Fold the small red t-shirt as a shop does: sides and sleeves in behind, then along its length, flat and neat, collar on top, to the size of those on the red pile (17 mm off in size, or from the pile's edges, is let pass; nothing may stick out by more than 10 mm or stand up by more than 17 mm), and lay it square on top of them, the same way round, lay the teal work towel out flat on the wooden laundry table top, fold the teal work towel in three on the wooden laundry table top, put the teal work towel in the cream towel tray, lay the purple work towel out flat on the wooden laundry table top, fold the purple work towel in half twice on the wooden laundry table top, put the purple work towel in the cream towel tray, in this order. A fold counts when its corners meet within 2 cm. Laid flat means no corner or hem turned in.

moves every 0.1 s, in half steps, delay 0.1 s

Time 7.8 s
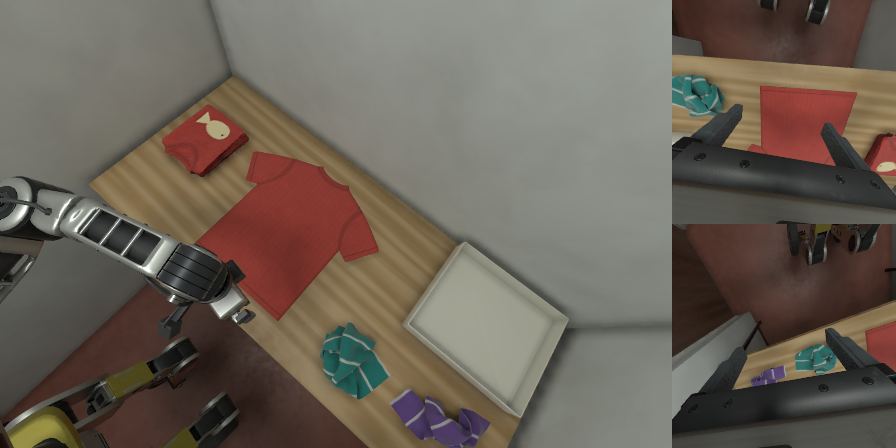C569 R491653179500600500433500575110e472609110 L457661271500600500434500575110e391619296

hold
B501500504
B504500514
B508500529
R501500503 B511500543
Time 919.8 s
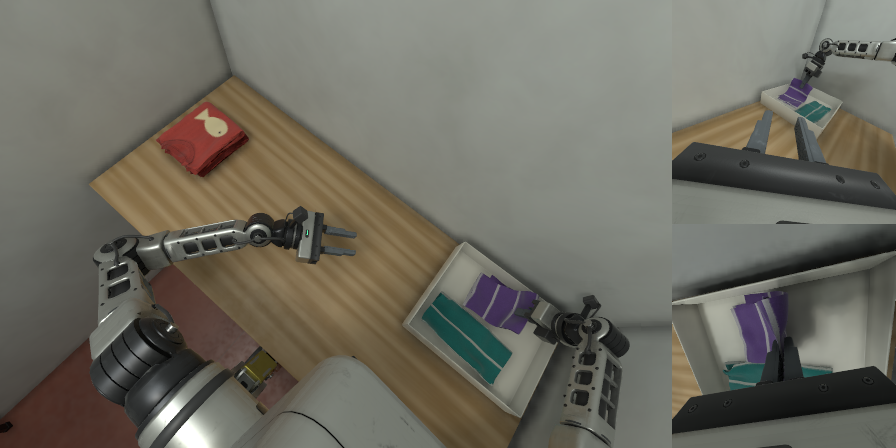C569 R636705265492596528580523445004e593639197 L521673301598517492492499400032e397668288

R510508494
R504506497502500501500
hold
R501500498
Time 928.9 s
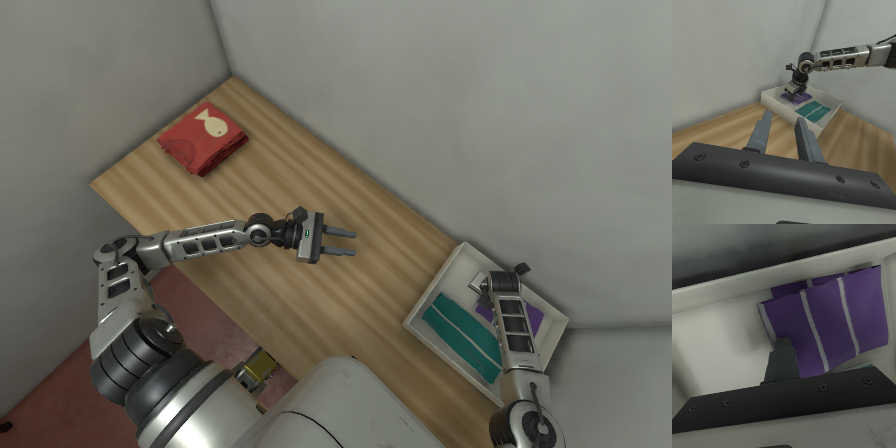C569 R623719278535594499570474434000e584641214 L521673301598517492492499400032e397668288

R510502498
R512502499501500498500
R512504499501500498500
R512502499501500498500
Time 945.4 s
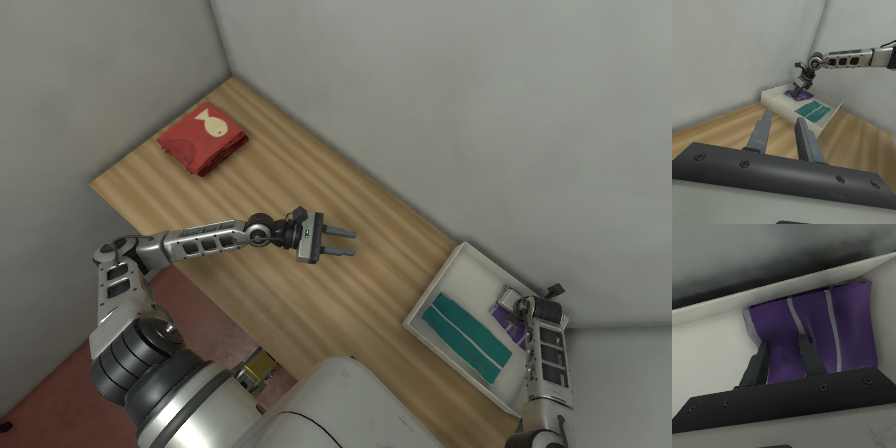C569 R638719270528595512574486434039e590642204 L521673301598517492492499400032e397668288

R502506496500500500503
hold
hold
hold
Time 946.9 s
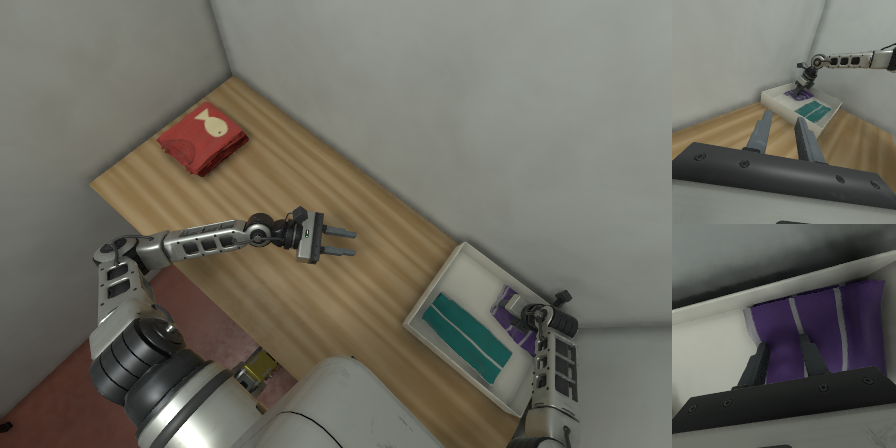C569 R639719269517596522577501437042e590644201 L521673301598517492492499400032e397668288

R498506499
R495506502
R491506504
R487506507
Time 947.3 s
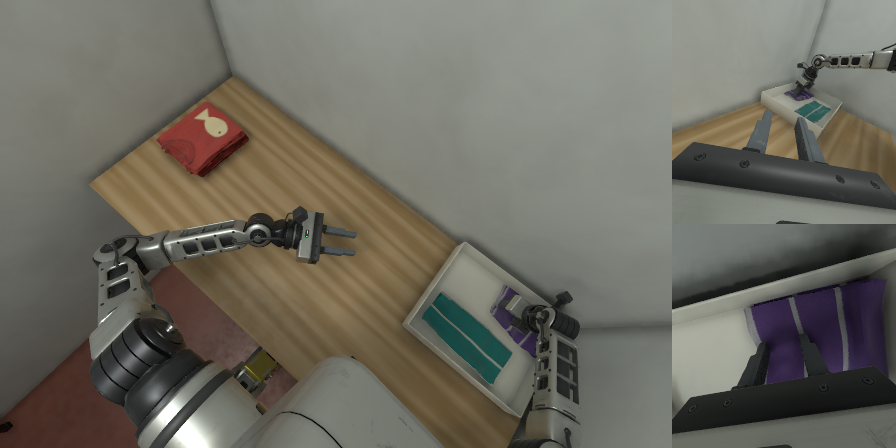C569 R638719269516596523577502436042e590644200 L521673301598517492492500400032e397668288

R485506508
R484506510
R485506508
R484506510499498502500
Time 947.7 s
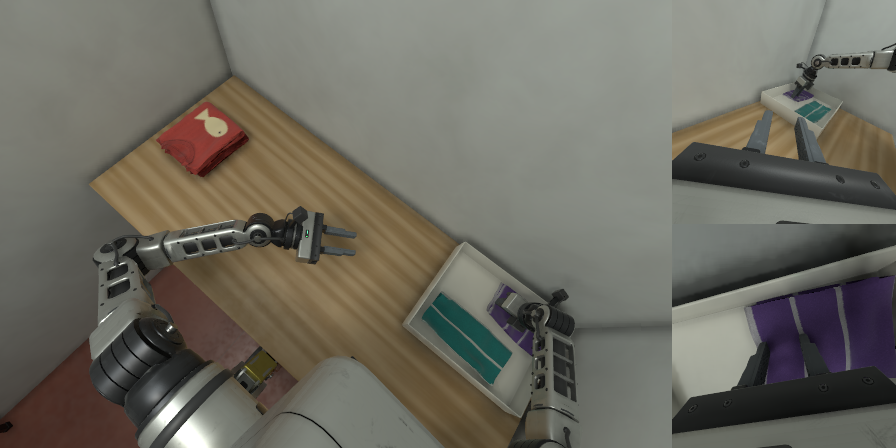C569 R636719271516596523577502436042e591644200 L521673301598517492492500400032e397668288

R487506507
R487506507
R488506505
hold
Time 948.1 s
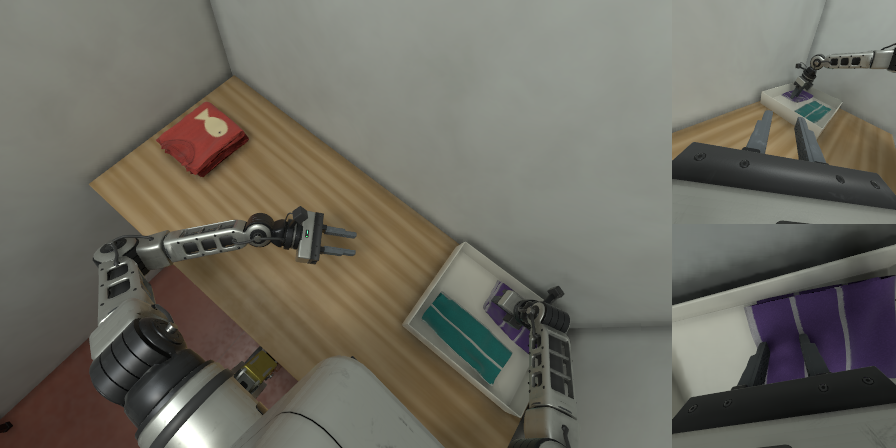C569 R634719272516596523577502437042e590644201 L521673301598517492492499400032e397668288

hold
R497506501
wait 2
R497498501
R497488501
R499482502
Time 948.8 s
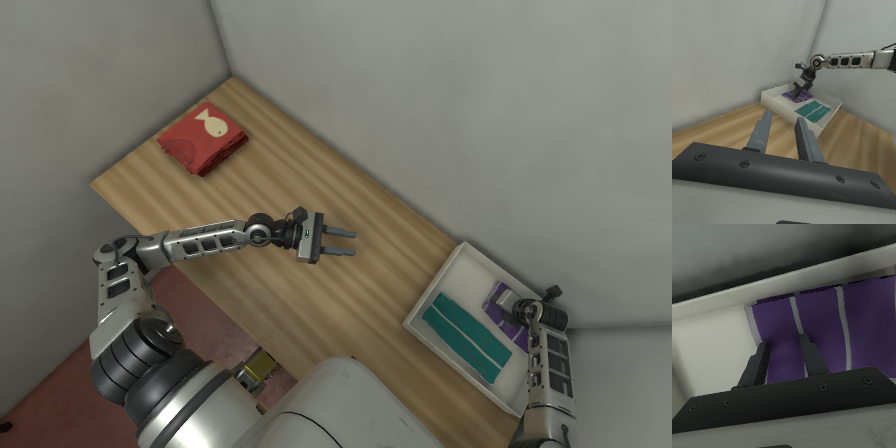C569 R633719273516596523578502437042e591644201 L521673301598517492492499400032e397668288

R501478503500502496500
R503480504498504490500
R505480507499506486500
R505484512500508479500
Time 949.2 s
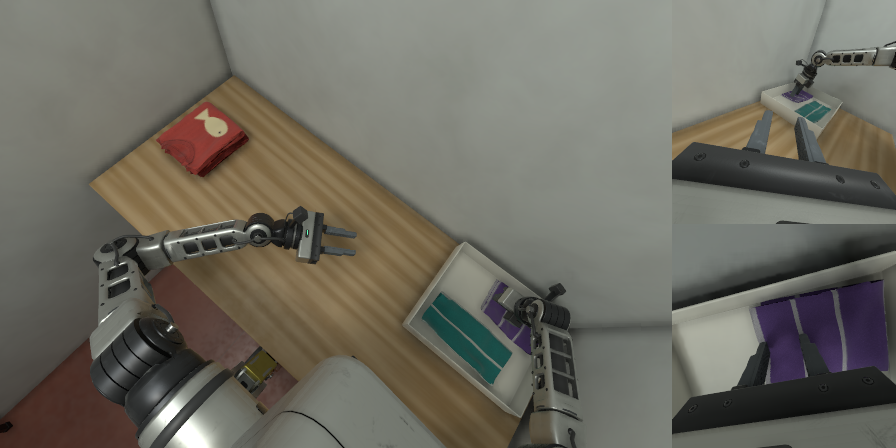C569 R633715273519596522577499436042e592641199 L521673301598517492492499400032e397668288

R508486515498510474500e498480512
R509490518498510470500
R509490518499510468500
R507496517501508471500
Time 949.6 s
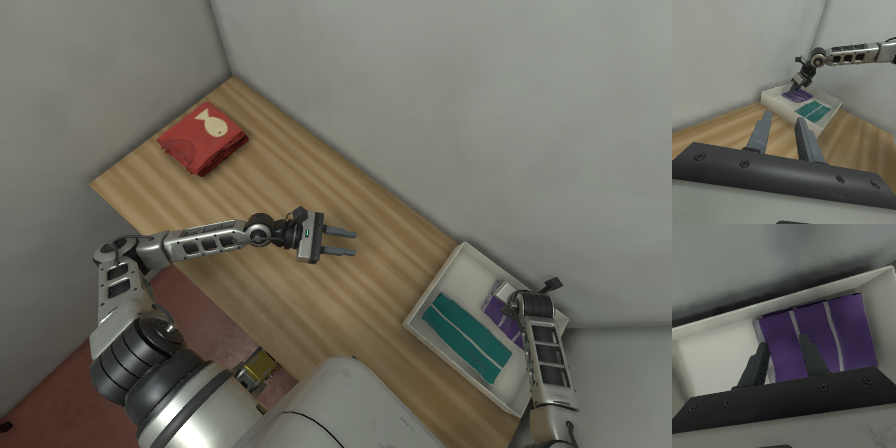C569 R634712276538591519571485431042e592637202 L521673301598517492492500400032e397668288

R506496514501506476500
R503500508501504485500
R501500503
hold
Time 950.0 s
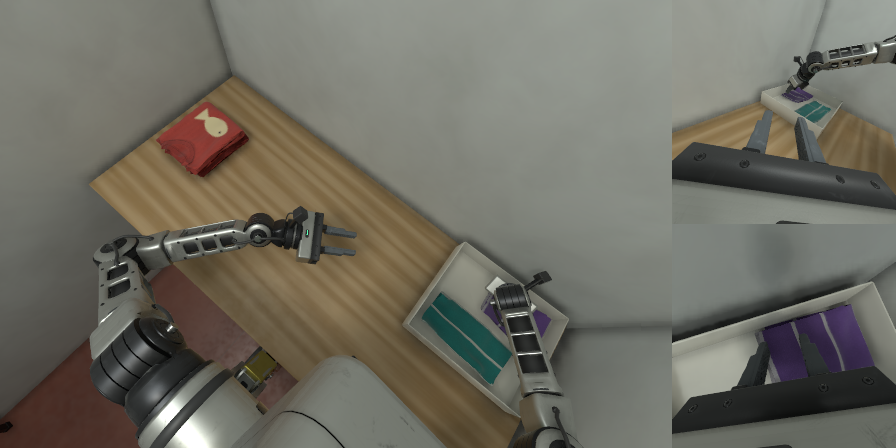C569 R635711279554582517564474427042e590637205 L521674301598517492492499400032e397668288

hold
R500504500498500499500
R502510501497502496500
R501514503498504495500
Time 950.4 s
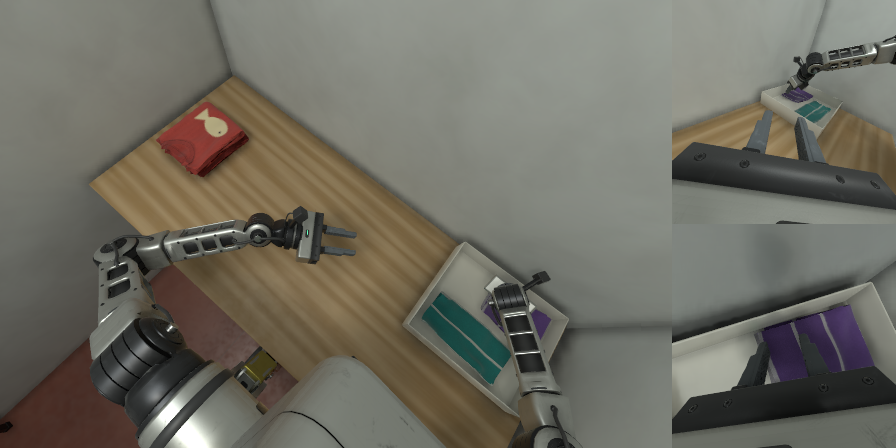C569 R636712279555582517563473427042e590638206 L521673301598517492492499400032e397668288

R499516502498504495500
R500518500497502496500
R500518500
R500514500
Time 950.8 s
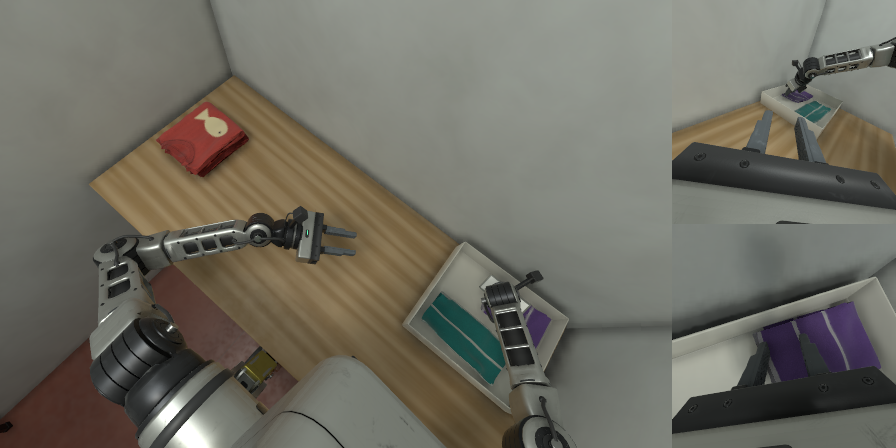C569 R636715279558580514560470426042e588640208 L521673301598517492492499400032e397668288

R500510500
hold
R500504500
R503504499500500500500
R504504500
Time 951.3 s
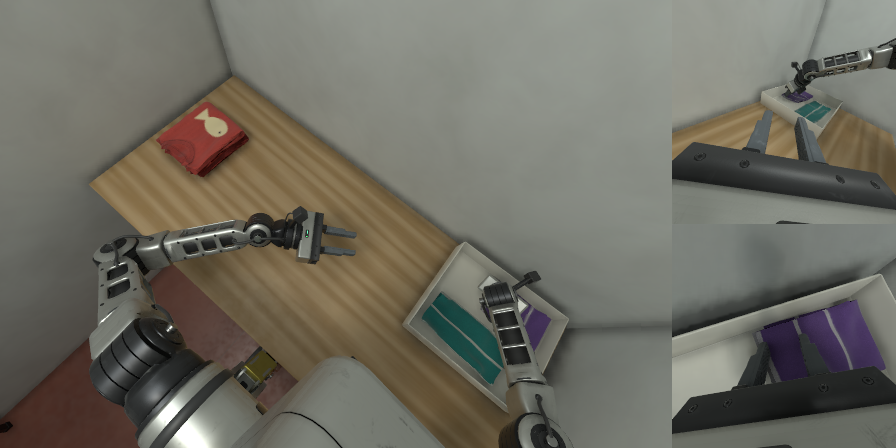C569 R636717280558580514560469426042e587641209 L521673301598517492492500400032e397668288

R507504499
R507504499
R507504499
R507504499
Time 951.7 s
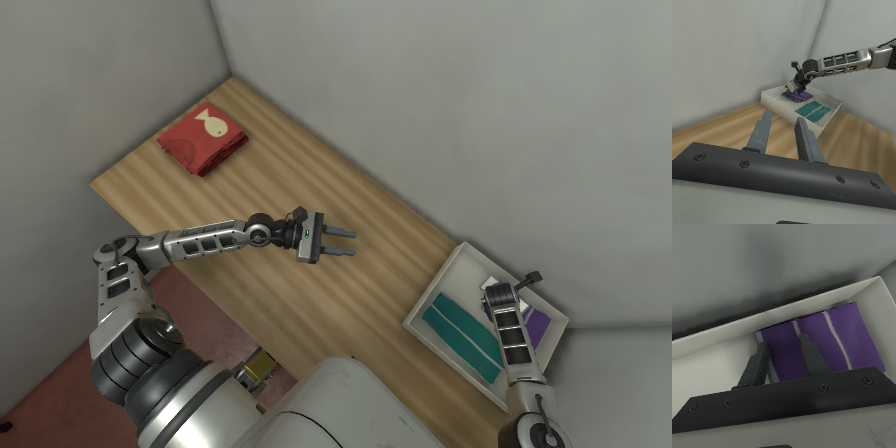C569 R637717280558580514560470426042e587642209 L521673301598517492492499400032e397668288

R507504499
R507504499
hold
hold
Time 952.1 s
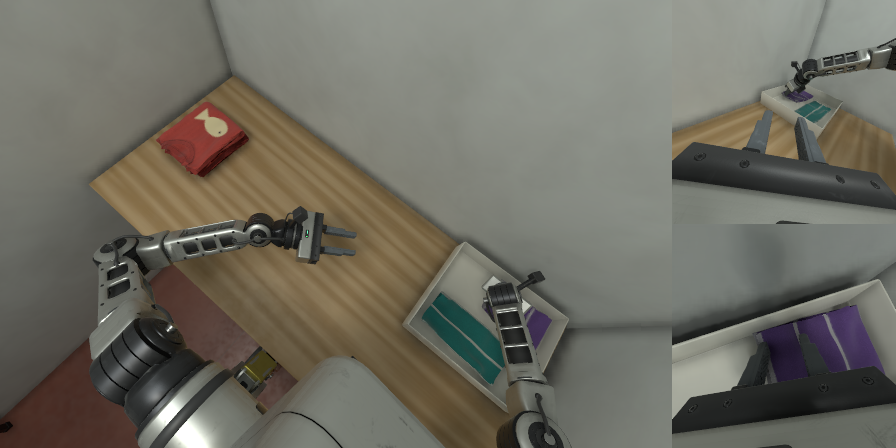C569 R638717280558580514560470426042e586642210 L521673301598517492492499400032e397668288

hold
R499498497
R499490497
R497482496
R496478495499500502505
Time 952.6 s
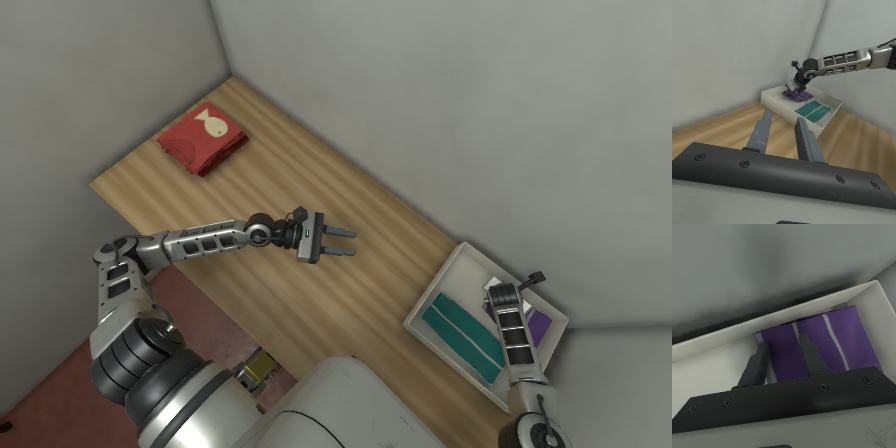C569 R638716279558580514560469426042e587641209 L521674301598517492492499400032e397668288

R491476495499500506500
R488476493497498510511
R484478492497496514500
R481480492494496520509
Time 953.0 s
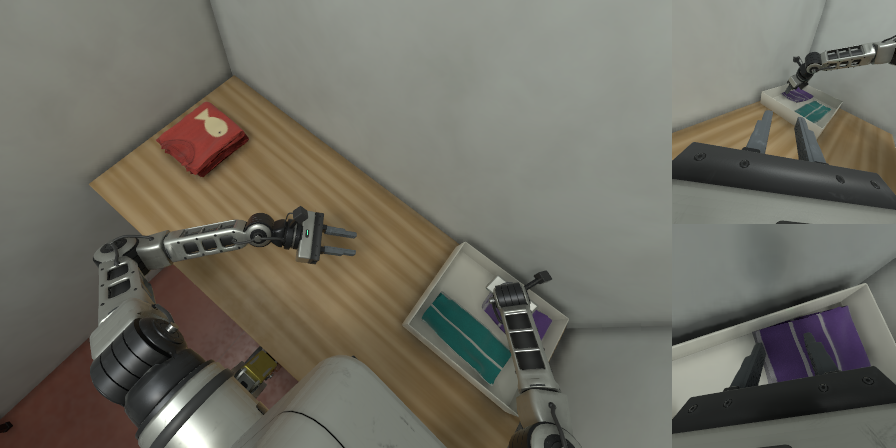C569 R636711278555583514562471427054e589638206 L521673301598517492492499400032e397668288

R477484492495494522500
R478488491495494522507
R480490492496494520500
R483494493495494518500
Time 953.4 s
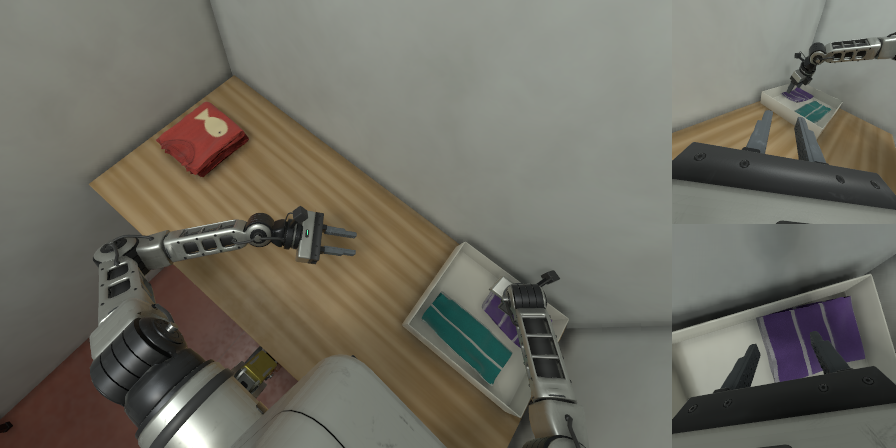C569 R632707276541590513569479431070e591635203 L521673301598517492492499400032e397668288

R490496497499496511500
hold
hold
hold
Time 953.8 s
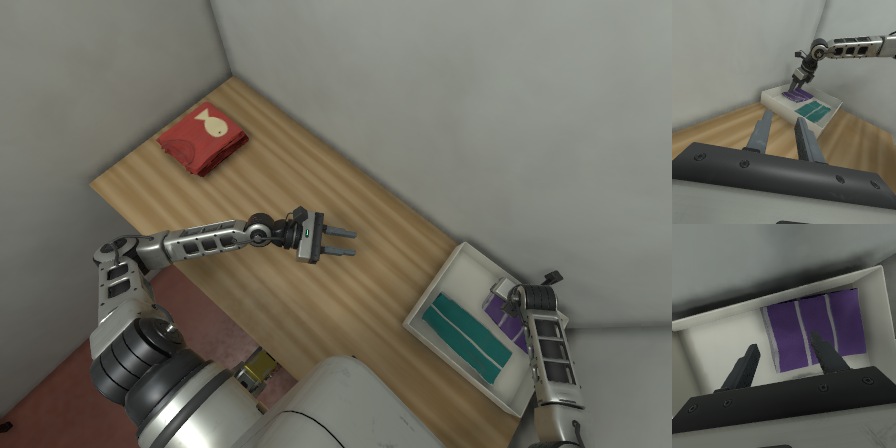C569 R630706275533594513572484433070e592634202 L521673301598517492492499400032e397668288

hold
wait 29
R496486500500500500507 L493498501500500500506
R491470500500500500517 L487496502500500500513
R487458500 L481494501
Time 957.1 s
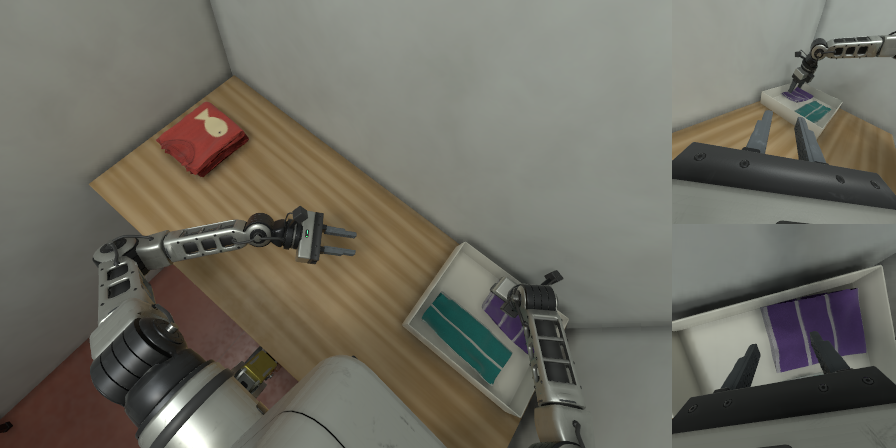C569 R629705275533594513572484433070e592634202 L521673301598517492492499400037e397668288

R484456501500500500508 L479494500500500500508
R478454504 L477492501
R472454506499500502504 L475492505500500500509
R466456505 L471492503
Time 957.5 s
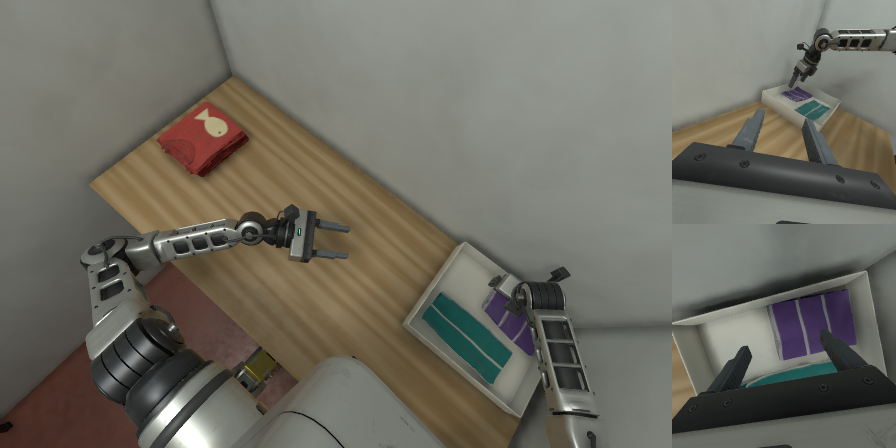C569 R626697276533594513572484433095e593629200 L517672302598517492492499400053e393666286

R461456506500500500504 L470490502500500500510
R453458507 L469490504
R447458511499500502503e496468507 L469490504500500500510
R441460514e494472511 L469490504
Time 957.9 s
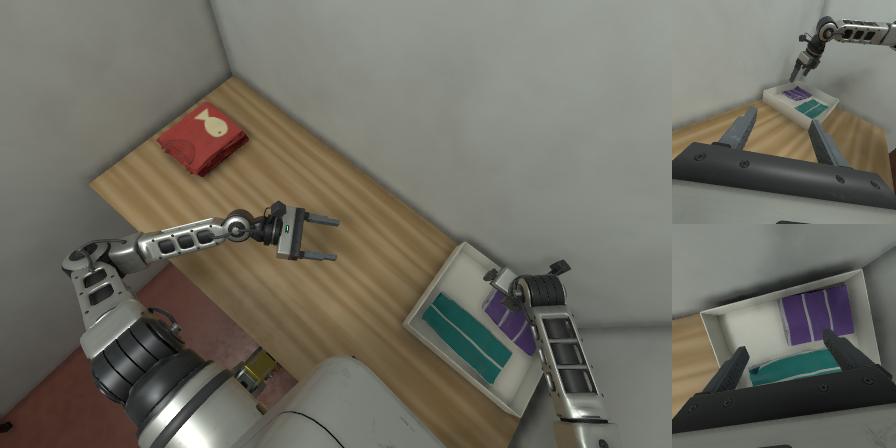C569 R617686277533594513573484433103e594624199 L509670303598517493492499400072e387663283

R436462514e493478512 L468490506500500500509
R431468516498500504500 L469490504
R428472516498498504503 L469490504500500500508
R428476516 L471490503
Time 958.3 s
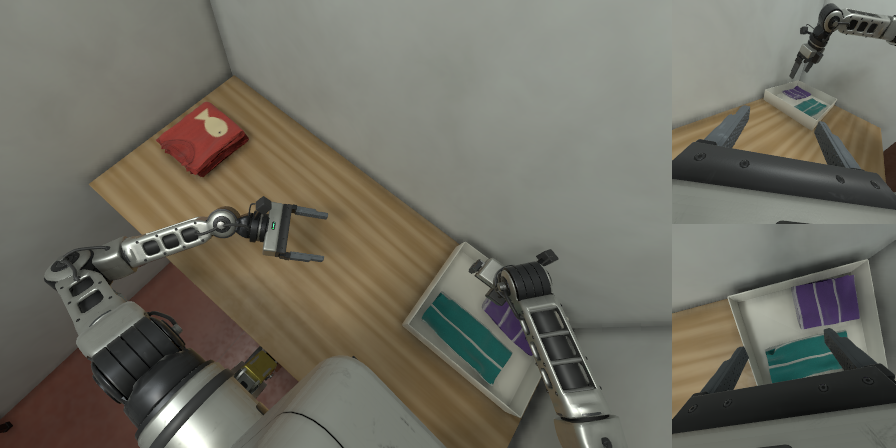C569 R603678280531594512573485433106e592619202 L502668303598517492492499400091e383661278

R430480517501500503500 L474492502500500500506
R435486516500500504500 L476492503
R438492515 L478494502500500500505
R445494514499500502500 L481494501
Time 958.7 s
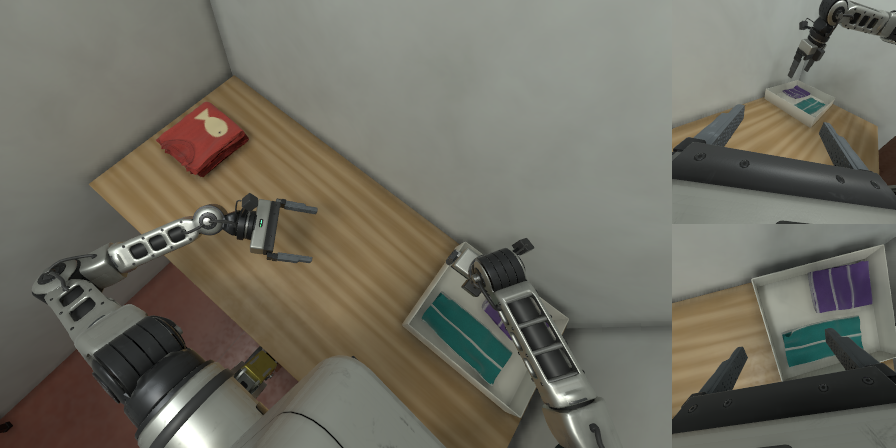C569 R588673284529595512574486434109e590616207 L496666304598517493493500400105e380661272

R456496511499500502500 L486496501
R474498507 L493498501
hold
L500500500
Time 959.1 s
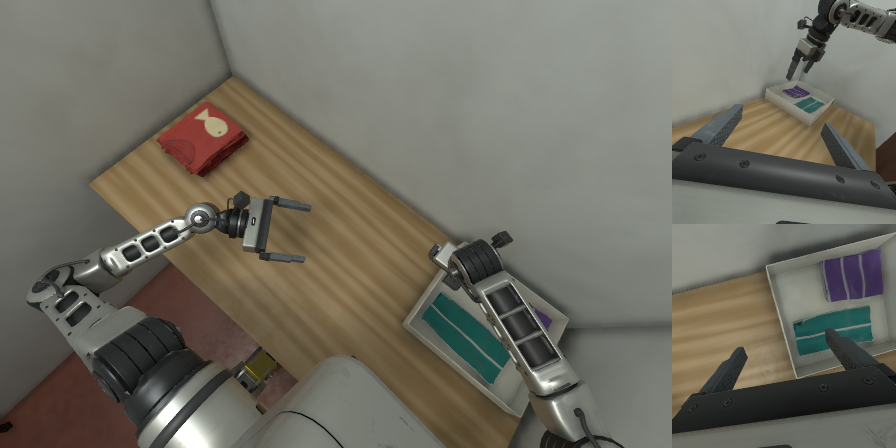C569 R578673286528595512574486434109e587616212 L493665304598517493493500400110e379661270

hold
R503502499500500500495
R514510499501500503500
R527518496500500504494
R536528496499498506500
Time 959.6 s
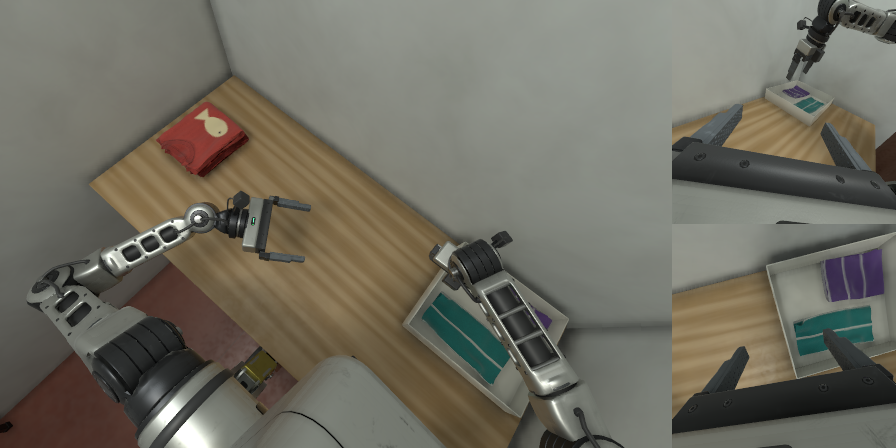C569 R580673286528595512574487434104e587616211 L493665304598517493492500400110e379661270

R539534498499498506494
R547540497499498506500
R546546499498498508494
R545552501497500510500
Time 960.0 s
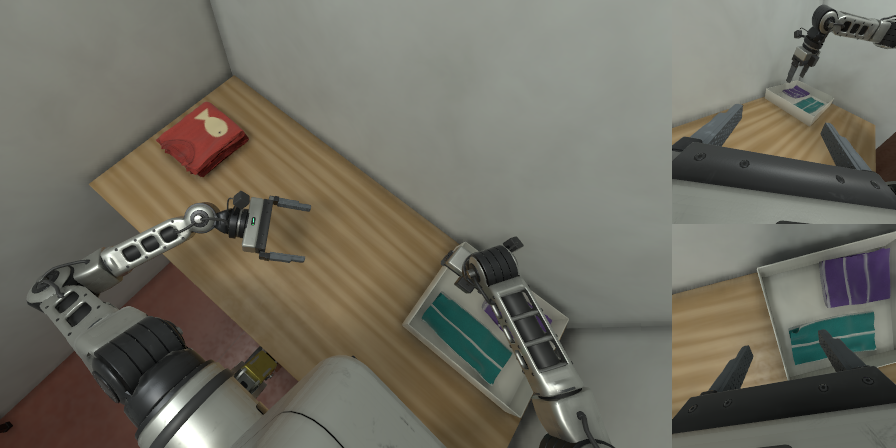C569 R588680285523597511575490435092e589621209 L493665304598517493493500400110e379661270

R542554502499500511494
R535556502499498511500
R531556505499498511494
R524554506497498510500
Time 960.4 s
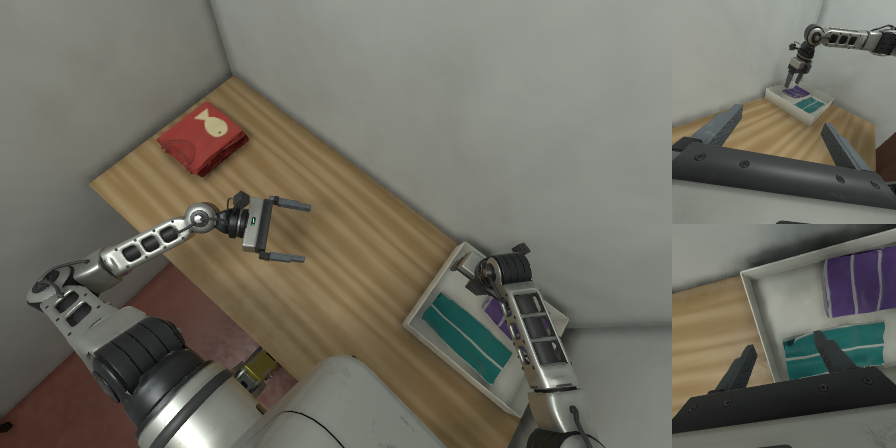C569 R596691285516598510576494435080e589628209 L493665305598517493493500400110e379661270

R520550506498500508494
R516542504499500506500
R510534503499500506494
R505520503
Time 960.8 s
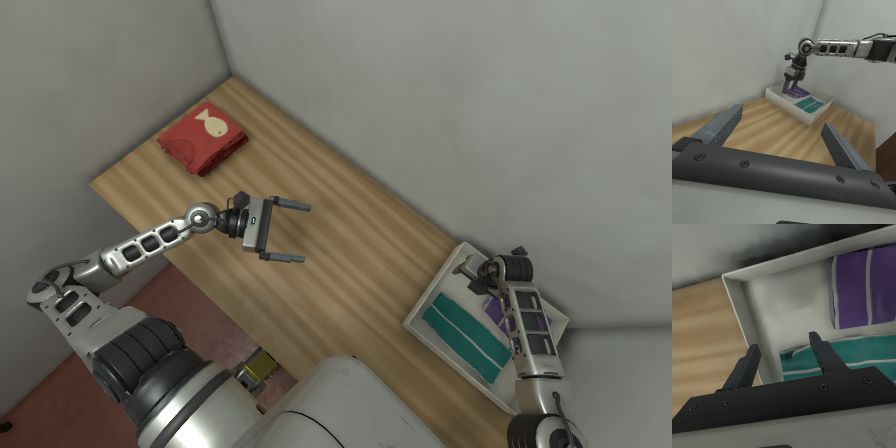C569 R602703287508599508577499436068e586634212 L493665304598518493493500400110e379661270

R501506503500500500494
hold
R500498500500500500494
hold
